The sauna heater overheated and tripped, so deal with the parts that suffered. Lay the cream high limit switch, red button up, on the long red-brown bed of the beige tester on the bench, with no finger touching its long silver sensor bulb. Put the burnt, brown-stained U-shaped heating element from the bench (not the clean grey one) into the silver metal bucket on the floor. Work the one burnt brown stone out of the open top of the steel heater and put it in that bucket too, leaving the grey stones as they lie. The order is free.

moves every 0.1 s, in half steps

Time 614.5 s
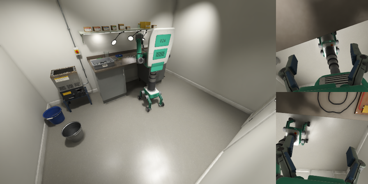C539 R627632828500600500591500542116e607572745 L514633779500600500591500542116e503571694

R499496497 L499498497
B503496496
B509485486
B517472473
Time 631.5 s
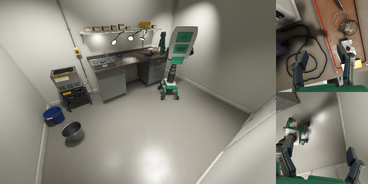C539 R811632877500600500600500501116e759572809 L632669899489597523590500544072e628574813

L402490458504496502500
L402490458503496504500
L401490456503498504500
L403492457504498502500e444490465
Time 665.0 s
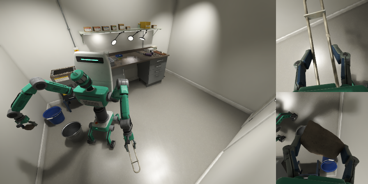C539 R217734388500600500404500471092e267630436 L487717329518587453406500465050e465625426

R501526503e504542500 L499526502e500542500
R499516502e504532502 L500518504e499534502
R499506502 L500506504
hold
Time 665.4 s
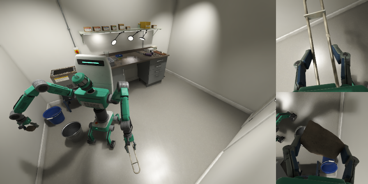C539 R217739388500600500404500471092e268636437 L486722329518587453406500465050e465632427

L499496502
hold
hold
R500498504 L498498504
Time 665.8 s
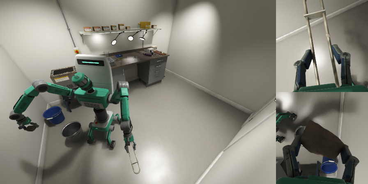C539 R217739388500600500404500471092e267636437 L486722329518587453406500465050e465631427

R503508511 L487506507502496501500
R506524519 L474516511505492503500
R507550529500498500500 L452530517509488505500
R510570540 L435542524511484508500
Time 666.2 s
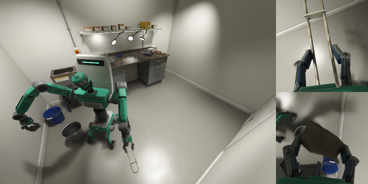C539 R218745392500600500404500471092e266636436 L481726331518589457409499460050e460631424

R514582546498498499500 L421552528513482509500
R515586552498498499500 L418554530515480510500
R515586552500496500500 L418554530515478510500
R515586552 L416556529517478511500
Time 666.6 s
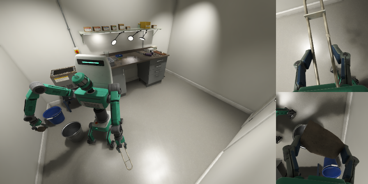C539 R221765402500600500405500469092e258641434 L464738336517594470416498446050e446631417

R516586550500498500500 L418558530517478511500
R518586551498498499500 L419560531516478513500
R517586552498496499500 L421560532515478515500e473528462
R517586552 L422560531515476515500e480532462
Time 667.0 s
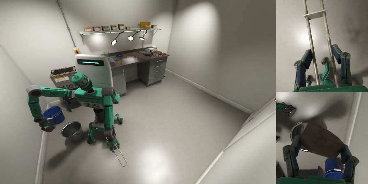C539 R225785412500600500406500467092e246650432 L446751342513598484426498432050e436636409

R518584555500498500500 L424562531514474517500e482534461
R520582556500498500500 L426564532515474519500e487536461
R519578561 L430564533514474521500
R522574564 L434562533512474520500
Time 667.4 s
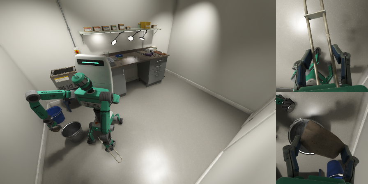C539 R228804424500600500406500466092e233665431 L430766349502600496441498419050e433643401

R523572567499498502500 L437562532511474522500
R524570570 L440562531511472522500
R526568573e438584530 L441562529511472522500
R525564575e440586540 L443558530511474522500
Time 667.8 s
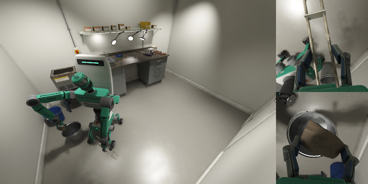C539 R233821439499600500406499465092e221683434 L416780355487599503460498409050e435652394

R524562577e449586540 L449550527508478518500
R525558575e460584535 L459542521508482515500
R523550567 L471528516505486512500
R520542556 L483518511502490508500
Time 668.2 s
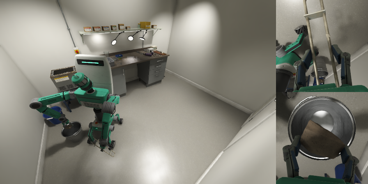C539 R238835454499600500406499465092e211701442 L406790360475597506473500404050e438661388

R513528539 L492506507
R508516527
R504504514 L502496501502500501500
hold
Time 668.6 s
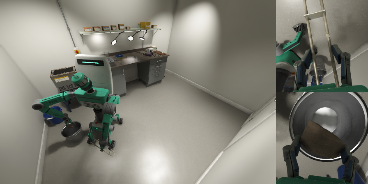C539 R239840461500600500406500465092e209709446 L405791360474596507475500403050e439662388

hold
R502494501
hold
hold
R503494499 L504498500
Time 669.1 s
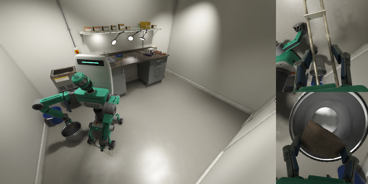C539 R240840461500600500406500465092e209709446 L405791360474596507475500403050e439662388

L506500501
R503494499
hold
L502496501
R502494501
R502496501
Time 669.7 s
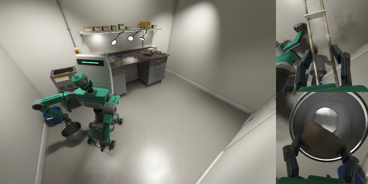C539 R240840460500600500406500465092e209709445 L406791360474596507475500403050e439662388

R498508499
R496528495
R492556493
R489578492499500497500
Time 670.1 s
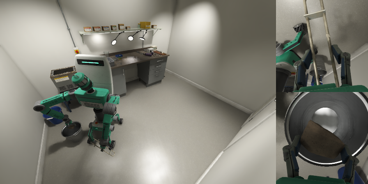C539 R239848459500600500406500465092e211716444 L406791360474596507475500403050e439662388

R489592494e513586505
R493600496e521598507
R498602499e528598506
R500600500e534598509
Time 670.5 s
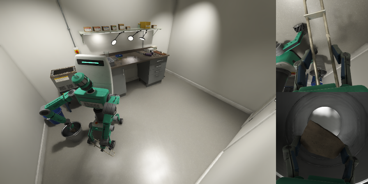C539 R238871458501600500406501465092e215736445 L406791360474596507475500403050e439662388

R500600500e538594514
R500600500e543596521
R500598500e547594526
R502592501499500502500e550588529
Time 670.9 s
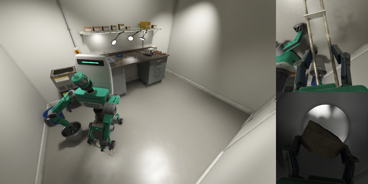C539 R238894458501600500406501465092e225757449 L406791360474596507475500403050e439662388

R500574500e546576529
R500558500e541560529
R498544499e534548525
R500536500
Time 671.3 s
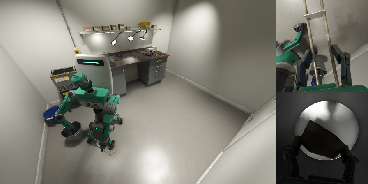C539 R238910458501600500406501465092e234770455 L406791360474596507475500403050e439662387

R500530500
R500524500
R500512500
hold
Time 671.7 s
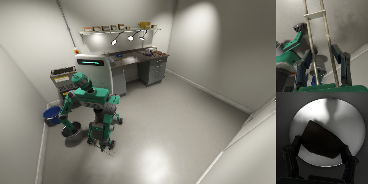C539 R238916459501600500406501465092e240777459 L406791360474596507475500403050e439662388

hold
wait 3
R498494499
R496494498
hold
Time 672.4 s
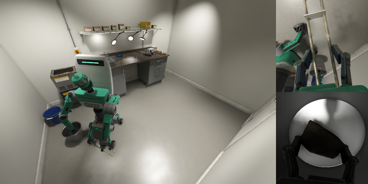C539 R238916458501600500406501465092e240777459 L406791360474596507475500403050e439662388

hold
hold
R500496500500500500514
hold
hold
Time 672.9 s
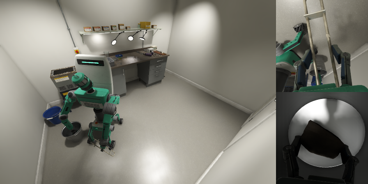C539 R237916458501600500406501465093e240777460 L406791360474596507475500403050e439662388

hold
hold
hold
R500490500
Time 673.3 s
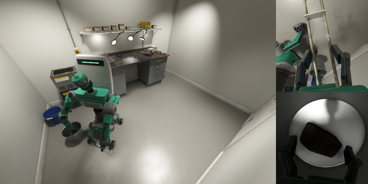C539 R238916458501600500406501465107e240777459 L406791360474596507475500403050e439662388

R499474502
R498452499499500502500
R500432500
R499414502
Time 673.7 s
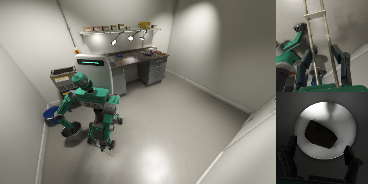C539 R237905458500600500406500465107e233768454 L406791360474596507475500403050e439662388

R499398502e440412463
R499390502e442406469
R501390503e451406473
R502390501e457406479
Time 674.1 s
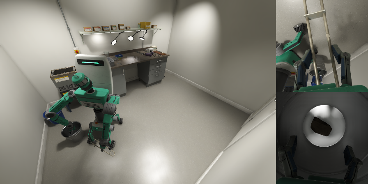C539 R237882458500600499406499465107e220749447 L406791360474596507475500403050e439662388

R500390500e461404484
R500390500e465402488
R502388501e471400491
R502388501e475398496
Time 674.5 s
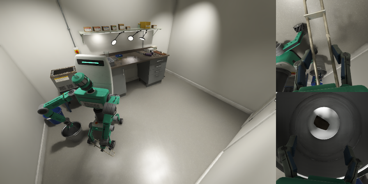C539 R237859458500600499406500465106e212728445 L406791360474596507475500403050e439662388

R500390500
R505394491
R513402475498502499500
R527420451496502500500
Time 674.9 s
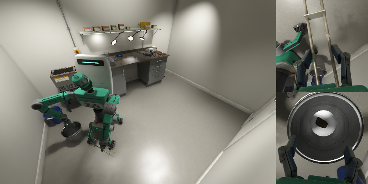C539 R239837455501600498406500466107e210707444 L406791360474596507475500403050e439662388

R540448426494504499500
R549470410492506498500e538476448
R551480405492506498500e539486448
R551482405492506498500 L502496501
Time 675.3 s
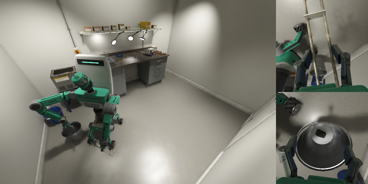C539 R250832436501600493405499470107e217699434 L406791360474596507475500403050e439662387

R551482405490506497500
R551482405490506497500
R551482405490506497500
R551482405490506497500
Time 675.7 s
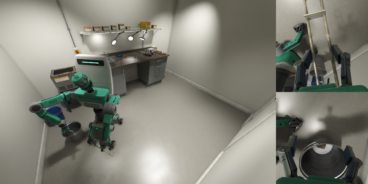C539 R261829416503599486403499474106e228696423 L406791360474596507475500403050e439662387

R551480405489506499500
R551480405489506499500e550490463
R551482405490506497500e550494466
R547484414490506497500e552490467
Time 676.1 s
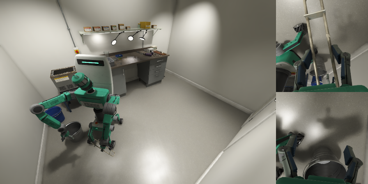C539 R272825395504598479402499479107e239693415 L406791360474596507475500403050e439662388

R543484425490504497500e550492470
R534486441492504498500e539496478
R523490458e526500487
R513494475e513502493
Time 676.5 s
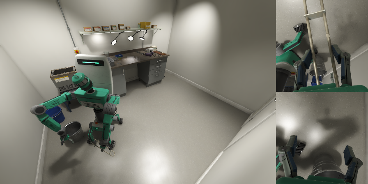C539 R278823384504597475402500481107e248692410 L406791360473596507475500403050e439662388

R506496489498500499500e506502497
Re504500497
hold
hold
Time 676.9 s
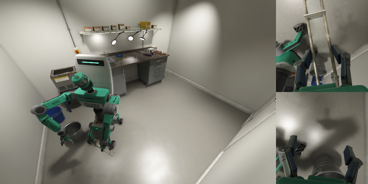C539 R279823383505597475402500481106e248692410 L406791360473596507475500403050e439662388

hold
hold
R500496504
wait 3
B500500499
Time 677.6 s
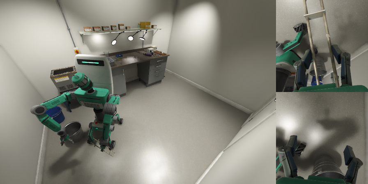C539 R278823383505597475402500481106e248692410 L406791360473596507475500403050e439662388

B500500495
B500500488
B500499481
R499498502 B501499474
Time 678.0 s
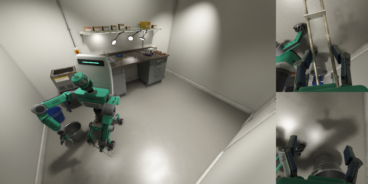C539 R275823386504597475401500485107e245692414 L402791359474596508472500404050e436662385

B501499467
B501499460
B500498454
B501498449
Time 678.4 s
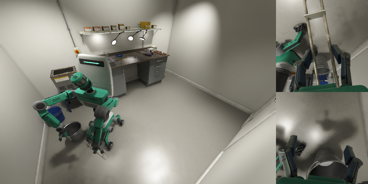C539 R264823396501597474400500496107e237692427 L387791355475596511461500408050e424662377

B501498443
B501498438
B501497433
B501497429
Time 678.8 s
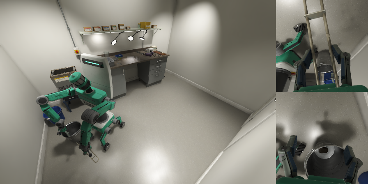C539 R249823415496597475401500514107e228692450 L362791352477596515445500416050e402662367

B501497425
B501497422
B501497419
B501497417
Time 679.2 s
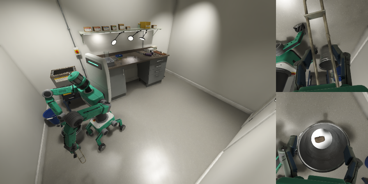C539 R235823443491597476407500537107e223692482 L330791355481596520427500431050e373662360

B501497415
B501496414
B501496414
B501497414
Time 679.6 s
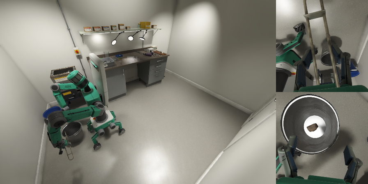C539 R227823476485597479419500559107e225692516 L297791367487596524412500452050e340662361

L502496501499500502500 B501497415
L502496501 B502497416
B502497418
B501497420
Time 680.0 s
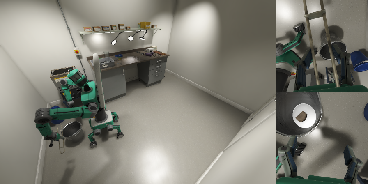C539 R227823509480597484436500577107e236692549 L269791386493596527403500475050e309662370

B501497424
B501497427
B501497431
B501497436
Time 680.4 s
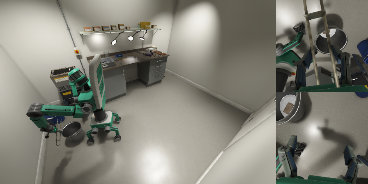C539 R235823537477597488455500589107e252692575 L248791408499596527400500497050e284662384

B501498441
B501498446
B500498451
B500499458
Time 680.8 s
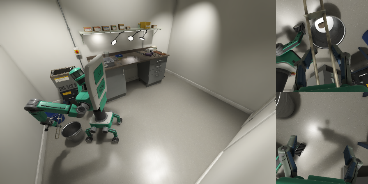C539 R244823557476597492470500595107e267692591 L236791428504596527401500513050e268662398

B501499464
B501499470
B500499477
B500499485
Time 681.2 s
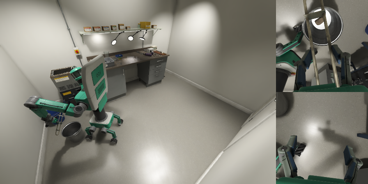C539 R251823567475597495479500598107e277692599 L231791439506596527403500522050e260662406

B500500491
hold
hold
hold
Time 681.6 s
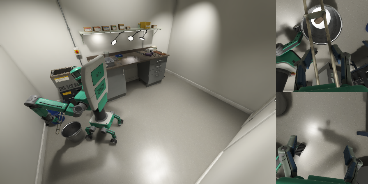C539 R253823569475597495480500598107e279692600 L231791441506596527403500524050e258662408

hold
L503510506
L505526516502498501500
L505548528503496499500
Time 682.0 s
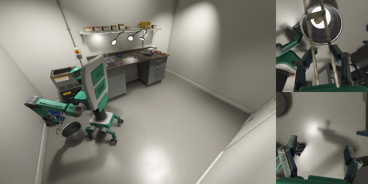C539 R252823569475597495480500598106e279692600 L231794443506596527403500524050e257665409

L508564536504494500500
L510578544504494500500
L509584546505494498500
L508586548505494498500
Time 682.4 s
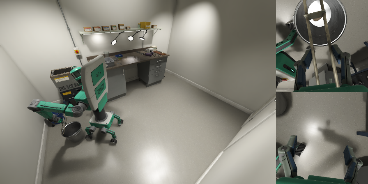C539 R252823569475597495480500598107e279692600 L233811451506595530402500519050e250680412

L510588544504494500500
L509590534504496502500
L505594523504496502500
L502596513
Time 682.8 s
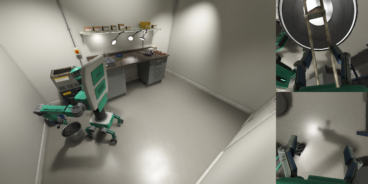C539 R252823569475597495480500598106e279692600 L234831459506594533401500516050e247701416

L502598505
L501598503
L502598501
L501598498
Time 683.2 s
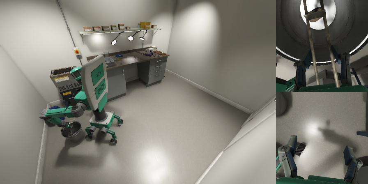C539 R252823569475597495480500598106e279692600 L234853460506594533401500516050e248723418

L500598500
L500592500
L500582500
L500566500
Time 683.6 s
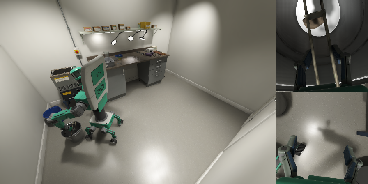C539 R252823569475597495480500598107e279692600 L234874460506594534401500516050e255744421

L501552503
L501540503
L503536504
L500530504
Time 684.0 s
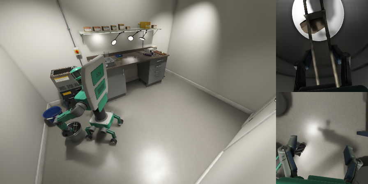C539 R252823569475597495480500598107e279692600 L234885461505594534401500516050e262756424

L501524503500500500500
hold
L500500500
L498496499
